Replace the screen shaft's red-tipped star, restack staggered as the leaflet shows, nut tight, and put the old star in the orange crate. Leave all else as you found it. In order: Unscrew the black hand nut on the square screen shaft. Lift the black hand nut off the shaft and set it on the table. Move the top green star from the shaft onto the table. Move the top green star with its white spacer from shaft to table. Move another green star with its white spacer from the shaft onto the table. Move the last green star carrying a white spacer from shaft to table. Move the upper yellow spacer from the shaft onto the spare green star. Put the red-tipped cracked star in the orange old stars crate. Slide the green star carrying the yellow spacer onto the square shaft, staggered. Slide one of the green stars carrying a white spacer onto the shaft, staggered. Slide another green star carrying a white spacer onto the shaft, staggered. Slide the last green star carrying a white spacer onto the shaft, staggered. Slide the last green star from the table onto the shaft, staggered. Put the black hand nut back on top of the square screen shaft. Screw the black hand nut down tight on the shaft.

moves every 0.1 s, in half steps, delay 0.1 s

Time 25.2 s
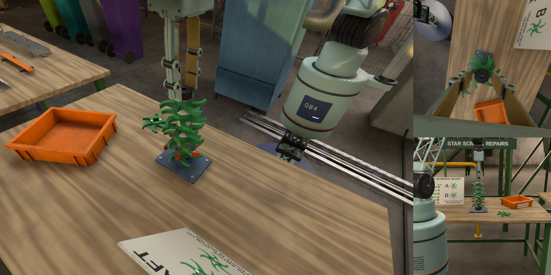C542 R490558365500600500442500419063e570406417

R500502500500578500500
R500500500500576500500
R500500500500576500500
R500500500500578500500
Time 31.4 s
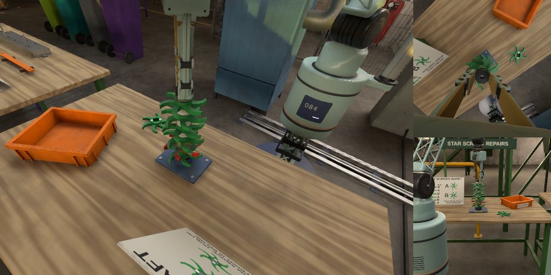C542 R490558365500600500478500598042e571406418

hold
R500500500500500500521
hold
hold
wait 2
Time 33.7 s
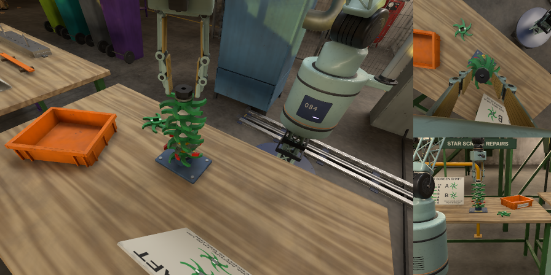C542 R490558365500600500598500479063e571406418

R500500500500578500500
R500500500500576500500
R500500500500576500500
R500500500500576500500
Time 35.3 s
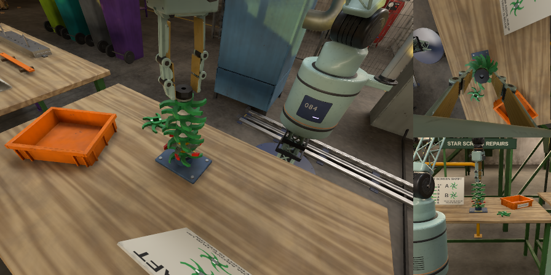C542 R490558365500600500413500451063e570406417

R500500500500578500500
R500500500500578500500
R500500500500576500500
R500500500500576500500
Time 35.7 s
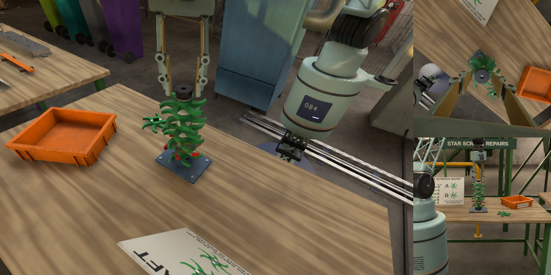C542 R490558365501600500400501509063e570406418

R500500500500576502500
R500500500500570502500
R502500500500540500500
hold
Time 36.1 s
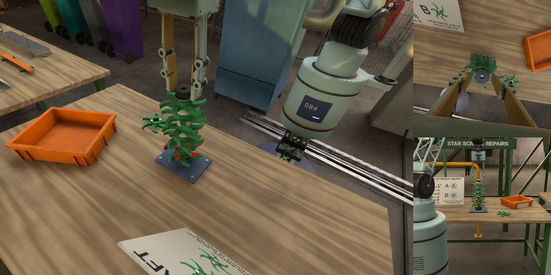C542 R490558365500600500416500554063e571406418

R500500500500500500500
hold
hold
R500500500500500500463
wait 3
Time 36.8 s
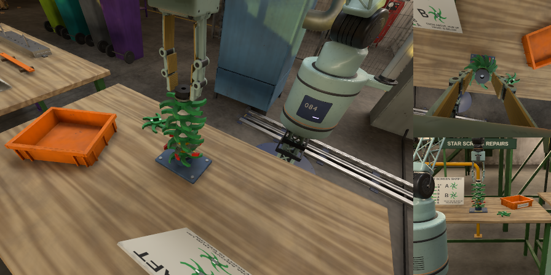C542 R490558365500600500416500554057e571406418

hold
hold
R500500500500492500500
R500500500500464500500
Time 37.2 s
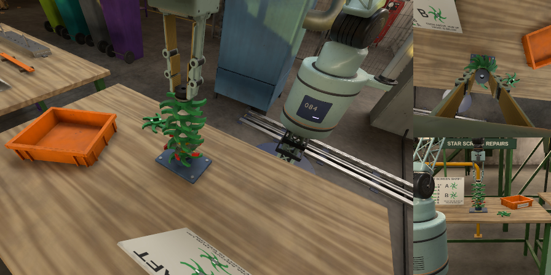C542 R490558365500600500416500554042e571406418

R500500500500434500500
R500500498500424500500
R500500500500422500500
R500500500500422500500
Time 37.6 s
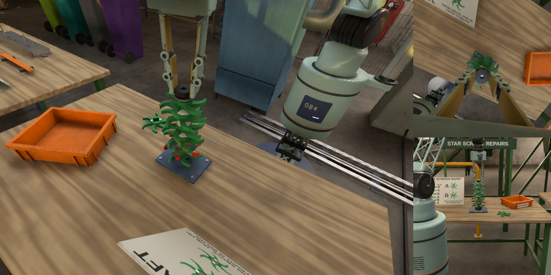C542 R490558365500600500400500507042e571406418

R500500500500424500500
R500500500500424500500
R500500500500422500500
R500500498500422500500
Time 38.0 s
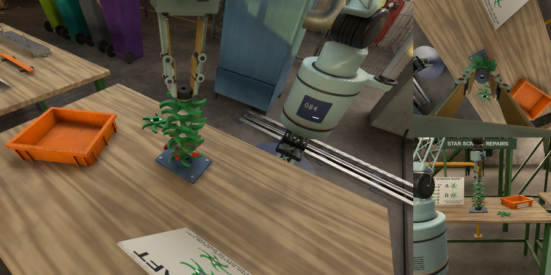C542 R490558365500600500414500450042e571406418

R498500498500422500500
R498500500500422500500
R498498500500422500500
R498498498500424500500
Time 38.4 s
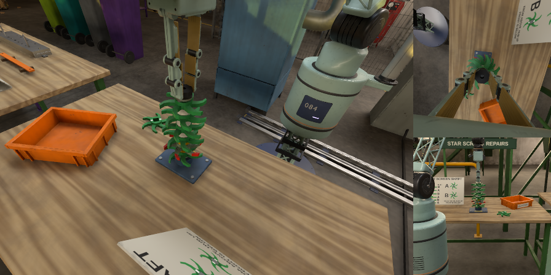C542 R490558365500600500458500409042e571406418

R498498498500424500500
R498498498500422500500
R498498498500422500500
R498498498500422500500
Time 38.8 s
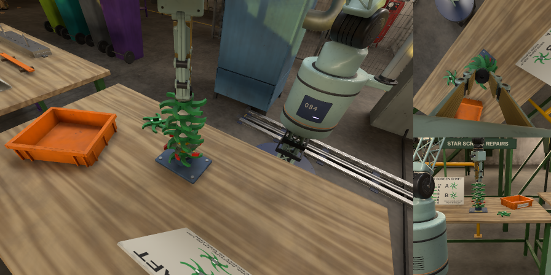C542 R490558365500600500517500401042e571406418

R498498498500422500500
R498498498500422500500
R498498498500424500500
R498498498500424500500
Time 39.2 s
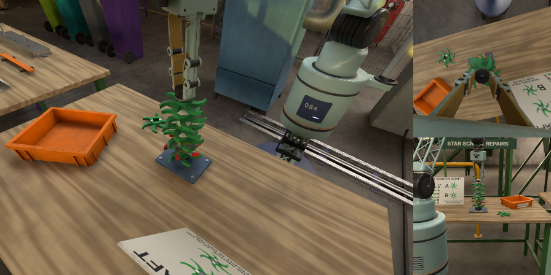C542 R490558365500600500570500428042e571406418

R498498498500422500500
R498498498500422500500
R498498498500422500500
R500498498500422500500
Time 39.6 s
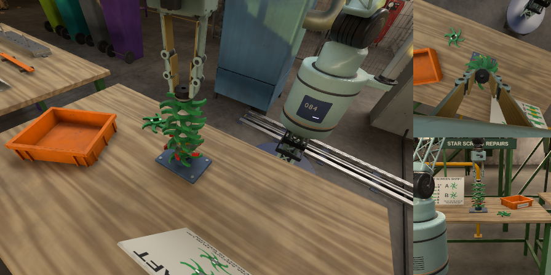C542 R490558365500600500598500481042e571406418

R500496498500424500500
R500496498500424500500
R500496498500422500500
R500496498500422500500
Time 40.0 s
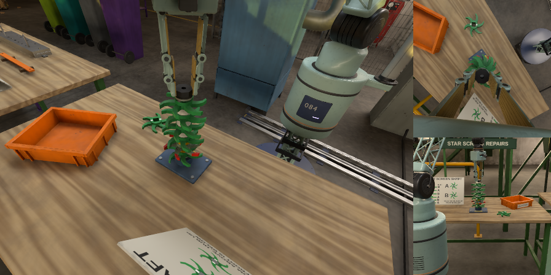C542 R490558365500600500592500540042e571406418

R500496498500424500500
R500496498500422500500
R500496498500422500500
R500496498500424500500
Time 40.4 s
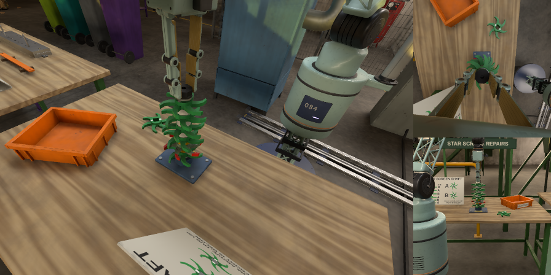C542 R490558365500600500553500585042e571406418

R500496498500424500500
R500496498500422500500
R500496498500422500500
R500496498500448500500
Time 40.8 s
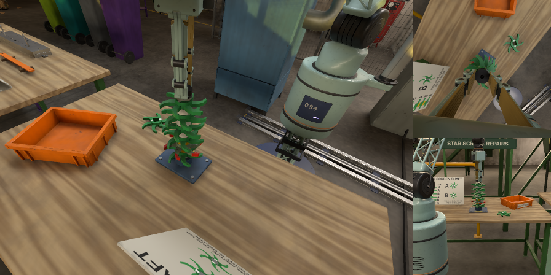C542 R490558365500600500495500600042e571406418

R500496498500480500500
hold
hold
R500500500500500500500
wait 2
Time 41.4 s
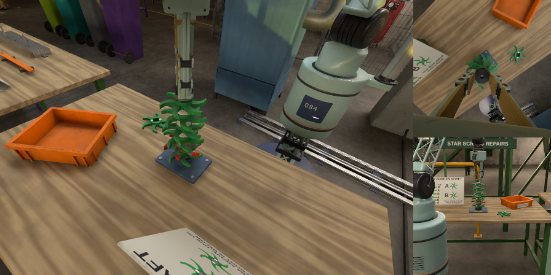C542 R490558365500600500478500598042e571406418

hold
R500500500500500500521
hold
hold
hold
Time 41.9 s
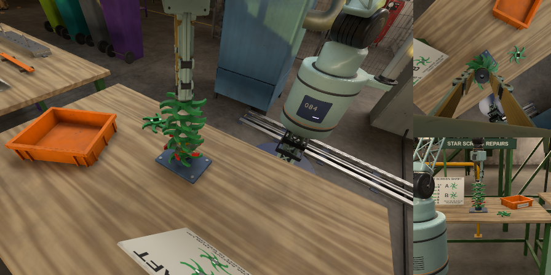C542 R490558365500600500478500598063e571406418

hold
hold
R500500500500506500500
R500498500500534500500
R500498498500564500500
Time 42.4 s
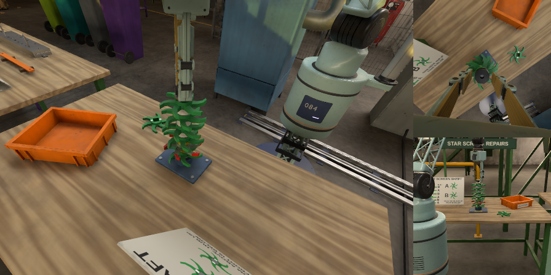C542 R490558365500600500484500599063e571406418

R500498498500576500500
R500498500500578500500
R500500500500578500500
R500500500500576500500
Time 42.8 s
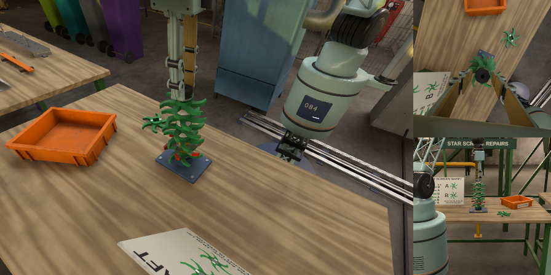C542 R490557365500600500541500591063e571406418

R500500500500578500500
R500500500500578500500
R500500500500578500500
R500502500500576500500
